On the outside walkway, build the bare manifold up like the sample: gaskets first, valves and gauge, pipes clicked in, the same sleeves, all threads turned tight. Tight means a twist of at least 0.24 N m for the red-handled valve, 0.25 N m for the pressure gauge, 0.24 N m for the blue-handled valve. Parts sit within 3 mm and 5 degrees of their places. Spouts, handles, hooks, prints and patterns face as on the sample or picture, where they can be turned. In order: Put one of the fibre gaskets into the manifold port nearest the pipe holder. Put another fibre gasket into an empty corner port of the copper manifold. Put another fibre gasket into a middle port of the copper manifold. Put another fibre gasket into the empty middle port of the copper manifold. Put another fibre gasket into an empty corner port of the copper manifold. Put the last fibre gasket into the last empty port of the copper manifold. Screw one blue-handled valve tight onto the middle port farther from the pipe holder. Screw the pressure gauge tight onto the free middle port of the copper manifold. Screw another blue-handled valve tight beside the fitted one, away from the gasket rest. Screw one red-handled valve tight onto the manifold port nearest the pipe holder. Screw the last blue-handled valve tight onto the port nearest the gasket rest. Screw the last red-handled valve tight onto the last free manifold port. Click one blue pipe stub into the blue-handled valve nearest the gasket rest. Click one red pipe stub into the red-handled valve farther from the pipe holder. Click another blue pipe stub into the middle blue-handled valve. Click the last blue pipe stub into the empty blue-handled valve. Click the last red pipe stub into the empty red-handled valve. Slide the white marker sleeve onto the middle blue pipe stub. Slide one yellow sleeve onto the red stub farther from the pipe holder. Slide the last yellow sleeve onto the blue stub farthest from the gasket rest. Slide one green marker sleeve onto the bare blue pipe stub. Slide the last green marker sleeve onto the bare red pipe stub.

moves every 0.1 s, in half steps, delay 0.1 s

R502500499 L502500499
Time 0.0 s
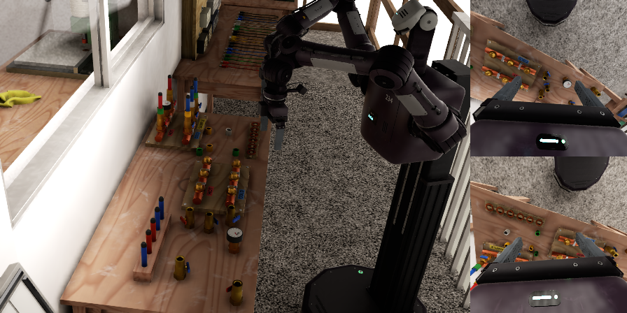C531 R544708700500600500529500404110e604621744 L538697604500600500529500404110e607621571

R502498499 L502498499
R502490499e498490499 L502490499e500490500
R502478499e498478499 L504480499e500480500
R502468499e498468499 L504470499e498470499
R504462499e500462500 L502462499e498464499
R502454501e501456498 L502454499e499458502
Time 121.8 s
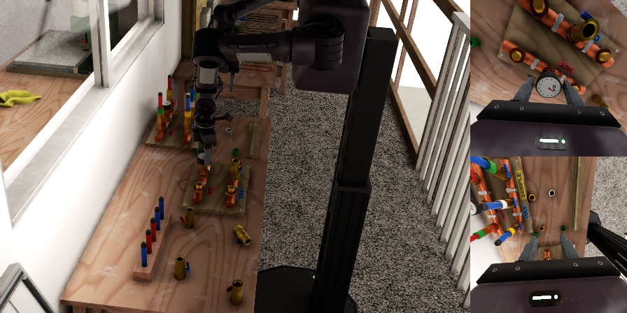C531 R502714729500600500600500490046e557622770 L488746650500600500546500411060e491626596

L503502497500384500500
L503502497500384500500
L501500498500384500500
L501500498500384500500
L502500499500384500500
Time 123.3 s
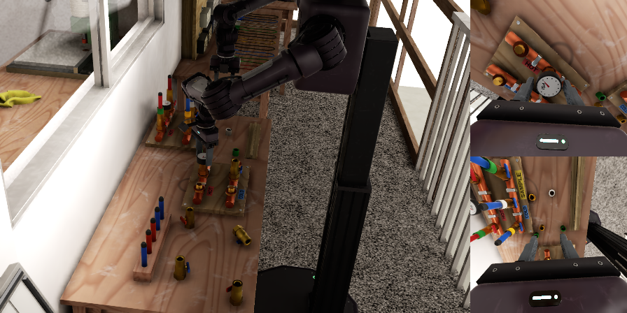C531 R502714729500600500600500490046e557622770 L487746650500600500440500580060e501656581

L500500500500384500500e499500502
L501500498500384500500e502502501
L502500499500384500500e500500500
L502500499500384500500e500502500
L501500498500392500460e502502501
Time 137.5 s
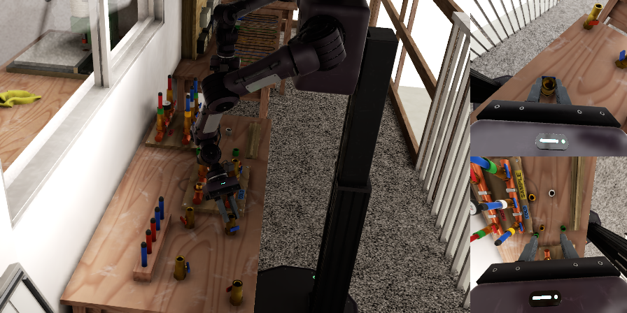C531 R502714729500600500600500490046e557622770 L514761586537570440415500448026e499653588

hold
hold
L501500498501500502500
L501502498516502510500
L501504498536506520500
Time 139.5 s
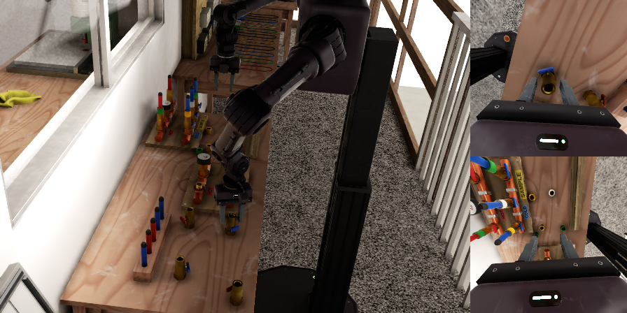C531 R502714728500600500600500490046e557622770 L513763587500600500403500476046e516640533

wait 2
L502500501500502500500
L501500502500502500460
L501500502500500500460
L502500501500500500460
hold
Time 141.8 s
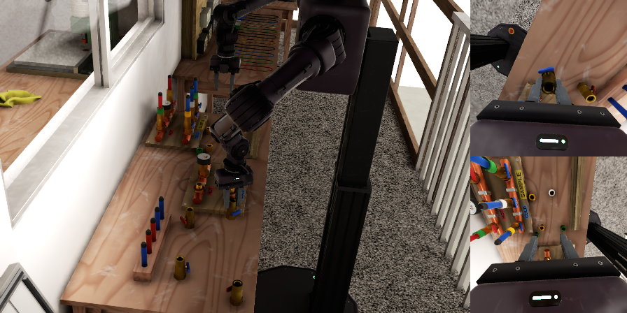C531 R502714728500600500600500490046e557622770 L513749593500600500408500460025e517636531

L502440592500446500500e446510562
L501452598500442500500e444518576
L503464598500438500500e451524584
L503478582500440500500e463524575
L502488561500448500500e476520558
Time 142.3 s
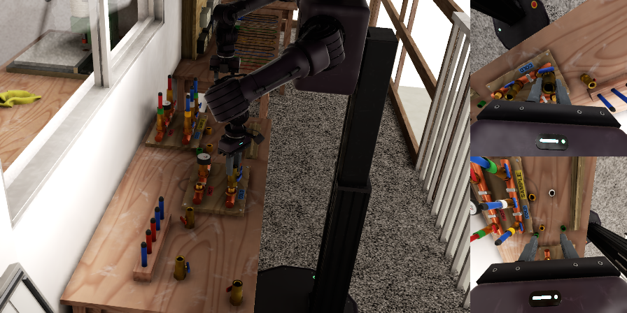C531 R502714729500600500600500490046e557622770 L512735619500600500441500419025e504640548

L502496532502470501500e490510528
L501498511502490501500
L502500499
hold
hold
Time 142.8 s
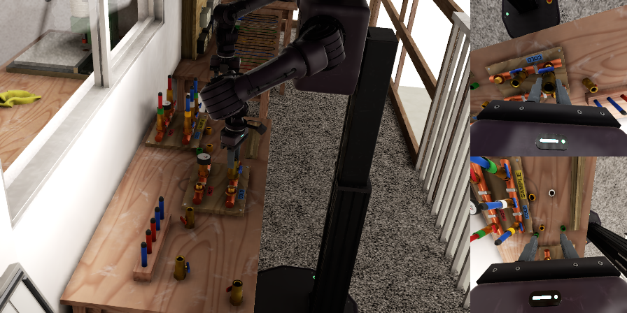C531 R502714728500600500600500490046e557622770 L512734625500600500458500409025e501643556

hold
L502524499
L502548499
L502552499
L502542501
L502532499
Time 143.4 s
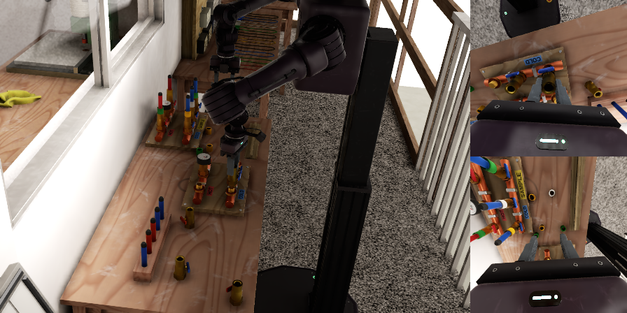C531 R502714729500600500600500490046e557622770 L513742625500600500458500409025e502646556

L502524499
L500514500
L502504499
hold
hold
L502502499500546500500e489486511
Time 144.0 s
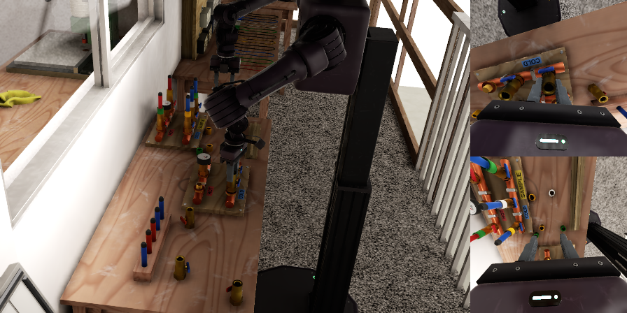C531 R502714729500600500600500490046e557622770 L512747625500600500458500409025e503649557

L502502499500594500500
L501502498500610500500
L501502498499610502500e480472521
L501504498499612502500
L501504498500614500500e479466525
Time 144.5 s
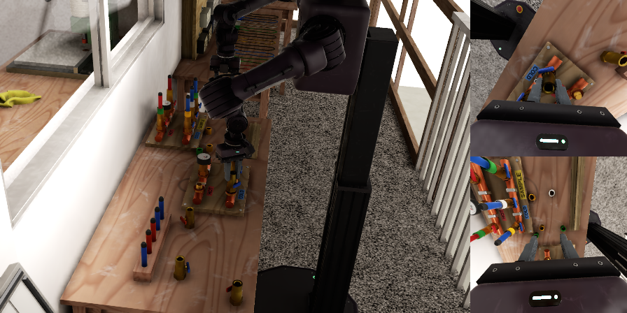C531 R502714729500600500600500490046e557622770 L512747625500600500407500464025e499643560

L501504498499612502500
L501504498499612502500
L501504498500612500500
L499504498500612500500e491484516
L499502498500612500500e499498504
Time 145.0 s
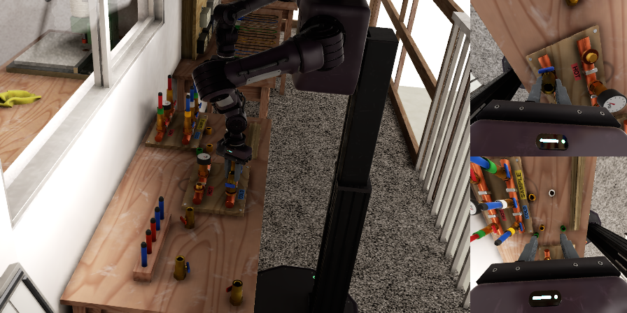C531 R502714729500600500600500490046e557622770 L512747625500600500423500564025e494635567

L499502498500612500500
L499504498502612501500e499496504
L498504499502614501500e503506495
L498504499502612501500e503506497
L498504499502610501500e501502496
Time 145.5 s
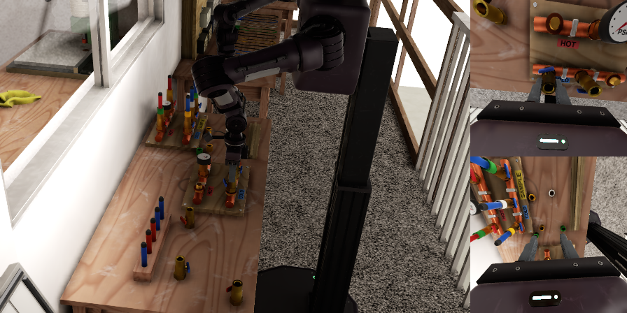C531 R502714729500600500600500490046e557622770 L512747625500600500518500598025e494634568

L498504499502612501500e503506497
L500504500500612500500e499500502
L500504500500612500500e499500502
L500502500500612500500e501504496
L500502500500612500500e500502500
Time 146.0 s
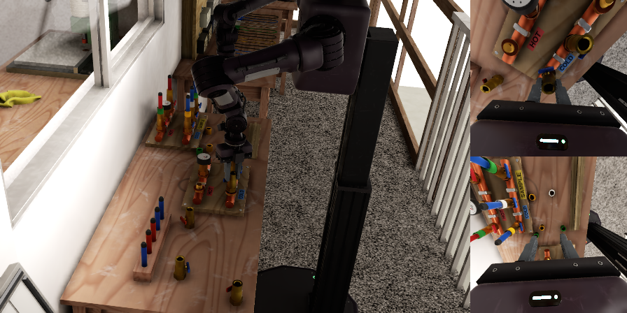C531 R502714728500600500600500490046e557622770 L512748625500600500595500533025e494634568

L500502500500612500500e500500500
L500504500500612500500e499500502
L500504500500604500500e499500504
L500502500500566500500
hold
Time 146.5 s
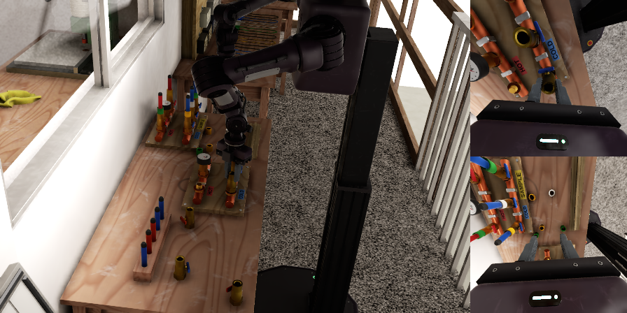C531 R502714728500600500600500490046e557622770 L512748625500600500576500435025e494634568

L500502500500504500500
hold
hold
L500504500500498500512
hold
hold
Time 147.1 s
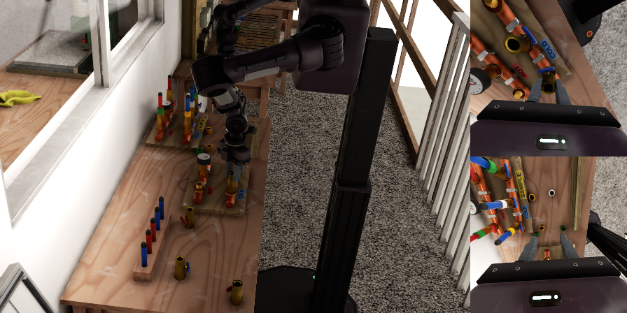C531 R502714729500600500600500490046e557622770 L512748625500600500569500427025e493633568

hold
hold
hold
L504500499500492500500
L502498499500454500500
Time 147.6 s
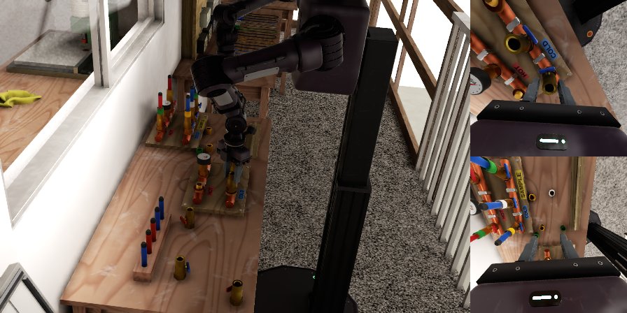C531 R502714729500600500600500490046e557622770 L512748625500600500570500428037e493633569

L501498498500412500500
L501500496500392500500
L503502497500390500500
L502500499500390500500
L502500501500390500500
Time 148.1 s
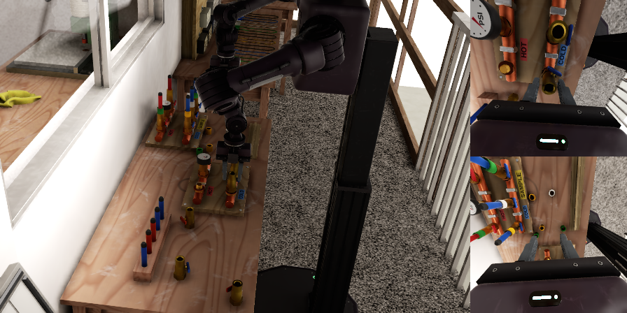C531 R502714729500600500600500490046e557622770 L512748625501600500600499506037e497640563

L502502501500390500500
L501502498499388502500
L501500498499390502500
L502500499500390500500e518522486
L502502499500390500500
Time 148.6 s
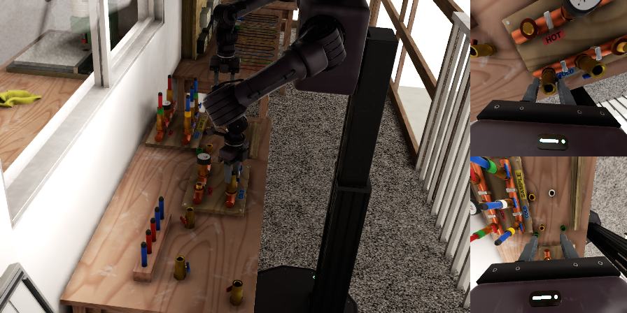C531 R502714729500600500600500490046e557622770 L512748625500600500545500589037e503648558

L502502499500390500500
L502500499500390500500
L502500499500390500500
L502500501499390502500e516520496
L502502501499390502500
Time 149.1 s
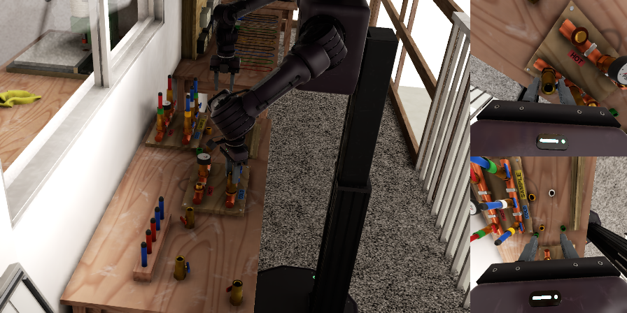C531 R502714728500600500600500490046e557622770 L512748625500600500445500584037e509655554

L500500500500390500500
L501500498500390500500
L502502499500388500500
L502502499500388500500e502504499
L501500498500390500500
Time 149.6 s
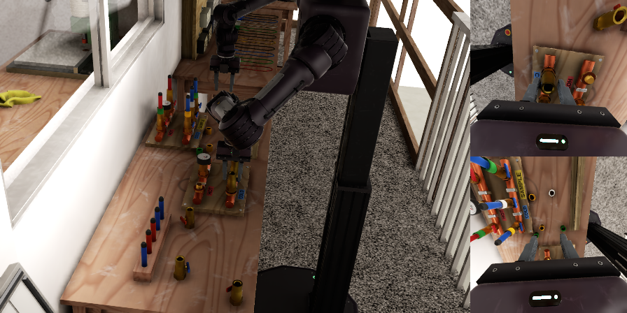C531 R502714728500600500600500490046e557622770 L512748625500600500400500494037e514661553

L500500500500390500500e496496501
L503502497500390500500e498498501
L502500499500398500463e493494502
L504500499500436500500
hold
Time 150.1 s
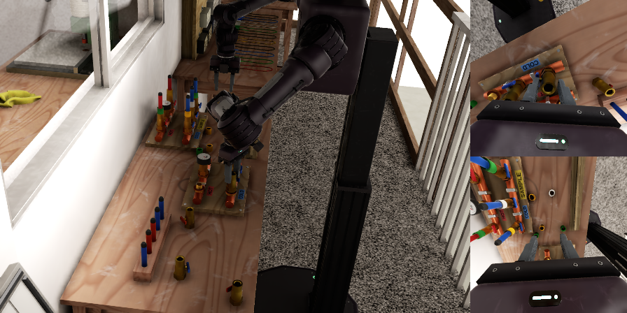C531 R502714729500600500600500490046e557622770 L512748625500600500449500414037e513660553

L502500499500496500500
hold
L501502498
L501502498500508500500
L501502498500546500500e487486503
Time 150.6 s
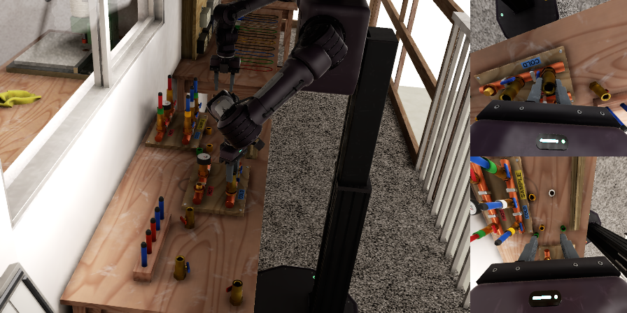C531 R502714729500600500600500490046e557622770 L512748625500600500452500412025e513660553

L501502498500588500500
L501502498500608500500
L501502498500610500500
L501502498500610500500e477476508
L501502498500612500500
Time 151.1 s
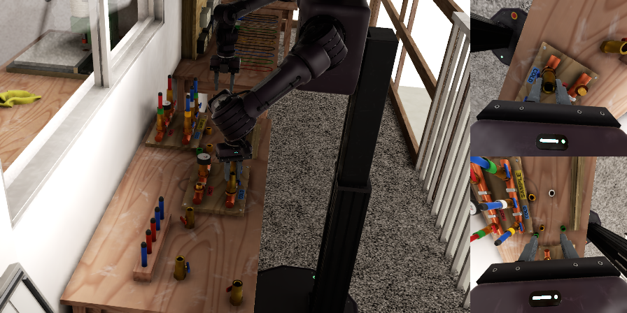C531 R502714729500600500600500490046e557622770 L512748625500600500402500479025e509656554

L501502498500612500500
L501502498500610500500
L501502498500610500500e477470515
L501502498500612500500
L499502498500612500500
